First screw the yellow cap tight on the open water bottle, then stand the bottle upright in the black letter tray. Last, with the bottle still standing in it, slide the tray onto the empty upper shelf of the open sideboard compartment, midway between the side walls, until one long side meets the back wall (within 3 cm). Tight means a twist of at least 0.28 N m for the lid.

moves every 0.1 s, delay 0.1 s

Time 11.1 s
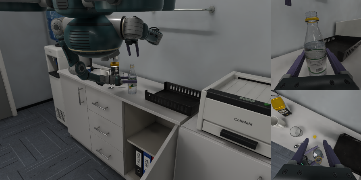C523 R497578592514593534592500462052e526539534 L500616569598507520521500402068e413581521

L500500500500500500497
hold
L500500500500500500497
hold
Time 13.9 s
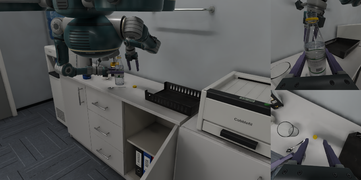C523 R497609593514593534592500462052e524550530 L476603581598507521521500402059e394582521

R500545502 L485494508
R500538502 L491496505
R500527502 L496498502
R500517501 L499499501
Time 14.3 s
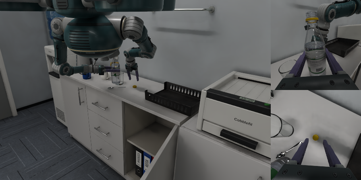C523 R497627594514593534592500462052e518557529 L470601583598507520521500402059e390581523

R500508500
hold
hold
hold
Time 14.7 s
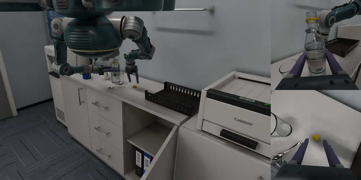C523 R496630594514593534592500462052e516559528 L470601584598507521521500402059e390581523

hold
hold
R500499501
hold
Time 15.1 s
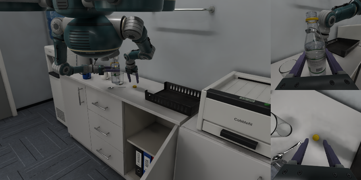C523 R497630594514593534592500462052e516559528 L470601584598507521521500402059e390581523

R500500501
hold
hold
R500502501
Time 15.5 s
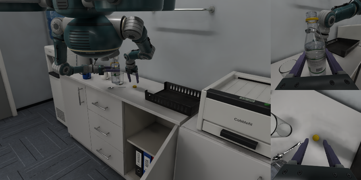C523 R497630594514593534592500462052e516559529 L470601584598507521521500402059e390581523

R500506502
R501511503
R501514504
R501516504
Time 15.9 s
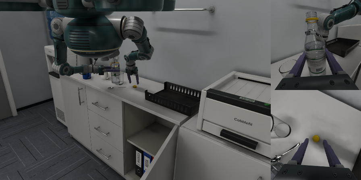C523 R497633595514593534592500462052e514559529 L470601584598507521521500402059e390581523

R501516504
R501513504
R501510503
R501506502
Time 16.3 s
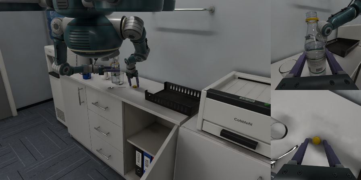C523 R497640597514593534592500462052e508560530 L470601584598507521521500402059e390581523

R501503502
hold
hold
hold
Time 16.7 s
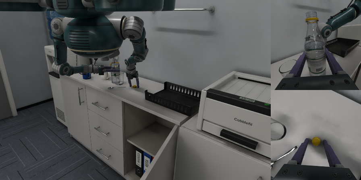C523 R498641597514593534592500462052e506560530 L470601584598507521521500402059e390581523

R500500500500500500495
hold
hold
hold
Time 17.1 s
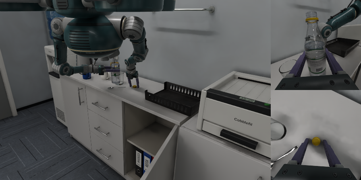C523 R497641597514593534592500462047e506560530 L470601584598507521521500402059e390581523

R500500501500500500495
hold
R500500501500500500495
hold
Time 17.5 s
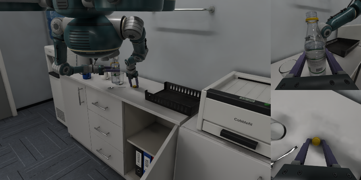C523 R498641597514593534592500462038e506560530 L470601583598507521521500402059e390581523

R500500500500500500495
hold
R500500500500500500495
hold
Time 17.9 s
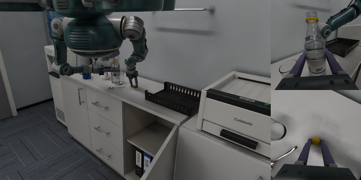C523 R497641597514593534592500462031e506560531 L470601584598507521521500402059e390581523

hold
hold
R500500501500500500495
hold
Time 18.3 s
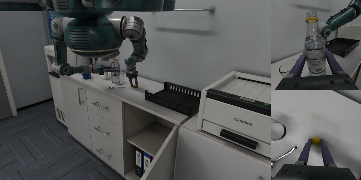C523 R497641597514593534592500462031e506560531 L470601583598507521521500402059e390581523

hold
hold
R500497500
R500493500
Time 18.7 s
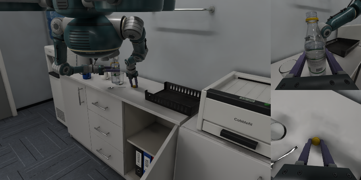C523 R497641597514593534592500462030e506560531 L470601584598507521521500402059e390581523

R501489500
R501487500
R500489500
R500492500
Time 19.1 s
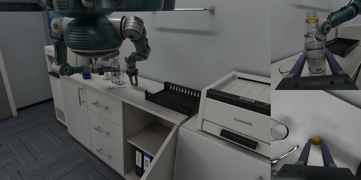C523 R498636597514593534592500462030e510559530 L470601584598507521521500402059e390581523

hold
hold
hold
hold
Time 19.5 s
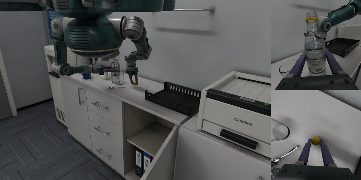C523 R498635597514593534592500462030e511559530 L470601584598507521521500402059e390581523

R499495499500498500500
R498489497499495500500
R497480494498490500500
R495471491497486500500
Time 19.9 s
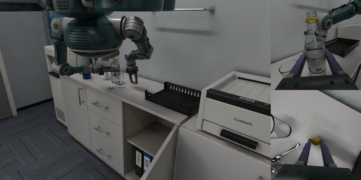C523 R497630596511594534595499469030e516558529 L470601584598507521521500402059e390581523

R493463487497482500500
R491456485497478501500
R489454485497477501500
R486454486497477500500
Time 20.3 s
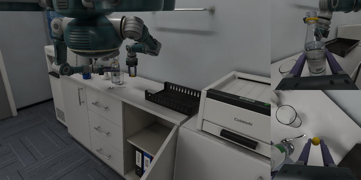C523 R494614591502595533600499495030e525553528 L470601583598507521521500402059e390581523

R483454487498477501500
R482454487498477501500
R480454487499477501500
R478454488500477501500
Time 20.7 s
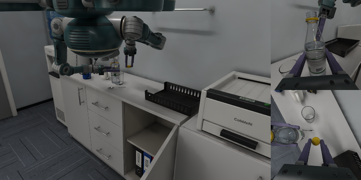C523 R485592584490595529595500532030e532543529 L470601584598507521521500402059e390581523

R476455489501478502500
R474456490502478502500
R474459491502479502500
R476464491502482502500
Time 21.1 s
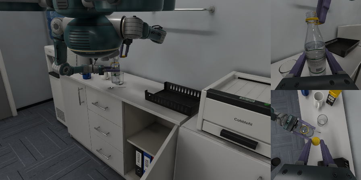C523 R475573580479594527579500561030e531534533 L470601584598507521521500402059e390581523

R481474493502486502500
R486485495502489501500
R491496498501494501500
R496503500
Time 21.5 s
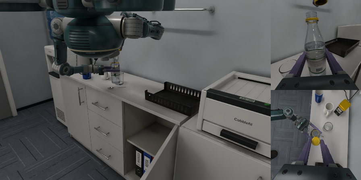C523 R469566577474593525569500573030e529531535 L470601584598507521521500402059e390581523

R499505500
R500504500500500500500
hold
hold
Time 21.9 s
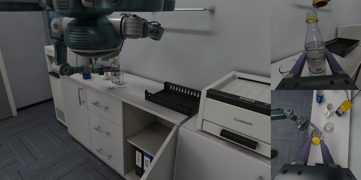C523 R468568577473593525568500573030e529532535 L470601584598507521521500402059e390581523

hold
R499500502
R497500504
R494500506
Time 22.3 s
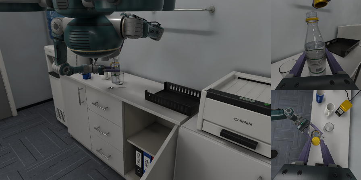C523 R468568578473593525568500573030e528532535 L470601584598507521521500402059e390581523

R492501508
R491502509
R492503509
R494504507
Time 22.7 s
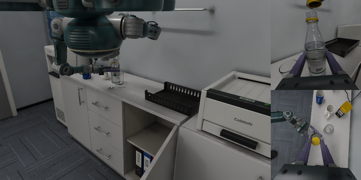C523 R464569581473593525568500573030e524532537 L470601584598507521521500402059e390581523

R496504504
R498504501
hold
R500501500
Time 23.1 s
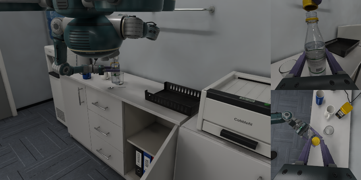C523 R463570582473593525568500573030e523532538 L470601584598507521521500402059e390581523

hold
hold
hold
hold
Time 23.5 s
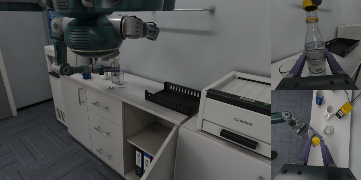C523 R463570582473593525568500573030e523532538 L470601584598507521521500402059e390581523

R500502501
R500504501
R500505500
R501505500
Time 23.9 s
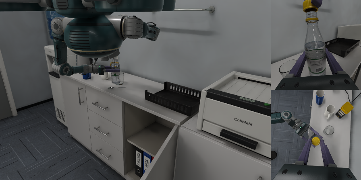C523 R463571582473593525568500573030e523533538 L470601584598507521521500402059e390581523

R500505500
R500505500
R500504500
R500503500
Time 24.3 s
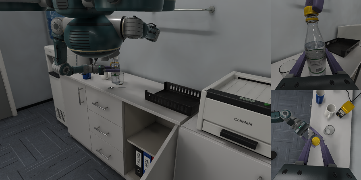C523 R463574582473593525568500573030e523534537 L470601584598507521521500402059e390581523

R500502500
hold
hold
hold
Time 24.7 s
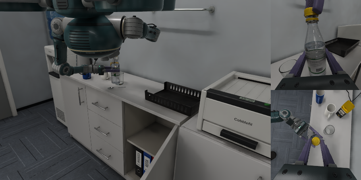C523 R463574582473593525568500573030e523534537 L470601583598507521521500402059e390581523

R499501500500500500514
hold
hold
R500501500
